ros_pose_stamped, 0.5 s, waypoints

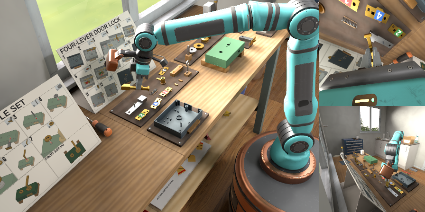R 562 489 949, 15 17 -98, -81 59 -2, 8. Camera -285 1117 1737, 57 -50 -65, -69 -72 -5
pose: {position: {x: 0.5618, y: 0.4890, z: 0.9488}, orientation: {x: -0.451, y: 0.885, z: 0.041, w: 0.104}}
gripper: {position: 0.0078}

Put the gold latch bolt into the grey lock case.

pose: {position: {x: 0.5113, y: 0.4789, z: 0.9699}, orientation: {x: -0.097, y: 0.981, z: 0.116, w: 0.126}}
gripper: {position: 0.0000}
